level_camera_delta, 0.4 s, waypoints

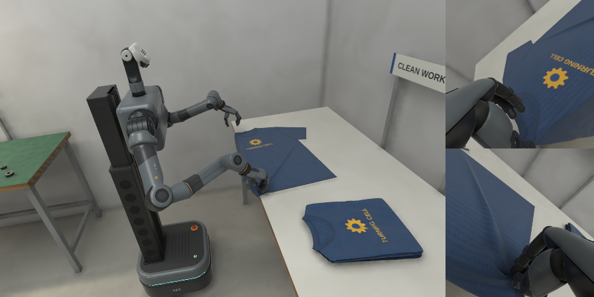R 93 825 1008, 8 100 2, 99 -8 13, 0, tips 15 39 123, 24 51 125, 6 53 124, -13 51 122. L -16 753 1584, 0 100 0, -99 0 -13, 46, tips 17 -15 124, 26 -78 125, 6 -78 125, -15 -78 121. Base. Camera 1655, -5 51 86, 99 11 0

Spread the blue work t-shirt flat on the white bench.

R500501500500500500548t502476501i502528500m500526501r497526500 L500500500t500500500i500500500m500500500r500500500 B500500500
